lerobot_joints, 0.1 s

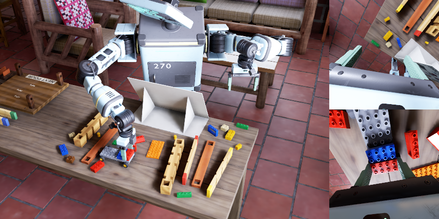R joints 113 32 -115 82 93 -67 -21, 556 -217 55, 0 -2 -100, -94 34 -1, 63. L joints 125 71 -81 123 106 -105 54, 380 337 313, 0 0 -100, 0 -100 0, 110. Torso joints 441. Base. Camera 1851 13 1244, -81 -3 -58, -2 100 -2
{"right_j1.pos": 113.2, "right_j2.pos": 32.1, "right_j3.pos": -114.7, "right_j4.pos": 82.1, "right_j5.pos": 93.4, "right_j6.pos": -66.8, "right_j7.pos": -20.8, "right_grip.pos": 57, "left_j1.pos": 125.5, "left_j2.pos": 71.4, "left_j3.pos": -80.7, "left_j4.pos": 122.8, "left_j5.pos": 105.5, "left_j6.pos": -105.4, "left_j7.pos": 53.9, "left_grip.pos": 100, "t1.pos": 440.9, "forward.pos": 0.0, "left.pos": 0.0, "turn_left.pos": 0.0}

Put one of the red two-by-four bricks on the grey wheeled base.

{"right_j1.pos": 112.5, "right_j2.pos": 31.8, "right_j3.pos": -114.7, "right_j4.pos": 81.5, "right_j5.pos": 93.0, "right_j6.pos": -66.3, "right_j7.pos": -21.0, "right_grip.pos": 48, "left_j1.pos": 125.5, "left_j2.pos": 71.2, "left_j3.pos": -80.7, "left_j4.pos": 122.7, "left_j5.pos": 105.5, "left_j6.pos": -105.4, "left_j7.pos": 53.9, "left_grip.pos": 100, "t1.pos": 440.9, "forward.pos": 0.0, "left.pos": 0.1, "turn_left.pos": 0.0}
